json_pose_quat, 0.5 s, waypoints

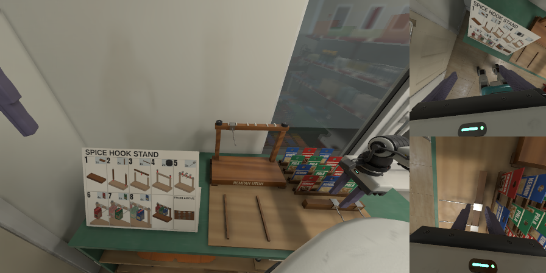R 160 -648 861, 0 0 -100, 84 -54 0, 44. L 414 151 1279, 0 0 -100, 0 -100 0, 128. Base. Head -30 36. Camera 146 -44 1382, 70 -41 -59, -50 -87 0
{"right": {"position": [0.160, -0.648, 0.861], "rotation": [0.000, 0.877, 0.480, 0.000], "gripper": 0.044}, "left": {"position": [0.414, 0.151, 1.279], "rotation": [0.000, 1.000, 0.000, 0.000], "gripper": 0.128}, "base": [0.000, 0.000, 0.000], "head": [-0.525, 0.628]}

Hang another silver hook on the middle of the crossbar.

{"right": {"position": [0.159, -0.650, 0.836]}, "head": [-0.523, 0.628]}
